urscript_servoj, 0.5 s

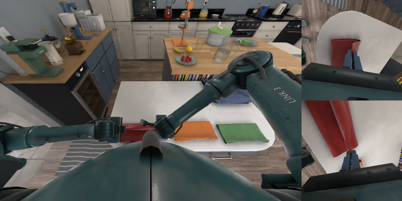R joints 91 12 -131 120 -138 69 37, 366 -48 880, 45 1 -89, 89 0 45, 4. L joints 47 50 -88 131 22 -82 -5, 354 162 880, 44 0 -90, 90 0 44, 4. Torso joints 476. Base. Head 0 49. Camera 107 0 1401, 66 0 -75, 0 -100 0
servoj([1.5863, 0.2042, -2.2786, 2.0899, -2.4139, 1.2043, 0.6494]) # right
rq_move(245) # right
servoj([0.8177, 0.8813, -1.5319, 2.2891, 0.3913, -1.4267, -0.0836]) # left
rq_move(245) # left
set_torso([0.476])
set_base([0.000, 0.000, 0.0000])
set_head([0.0010, 0.8516])

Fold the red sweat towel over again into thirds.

servoj([1.4275, 0.1114, -2.3850, 2.0643, -2.6748, 1.3704, 0.8435]) # right
rq_move(255) # right
servoj([0.6628, 0.8724, -1.6394, 2.2568, 0.0087, -1.3815, 0.0443]) # left
rq_move(255) # left
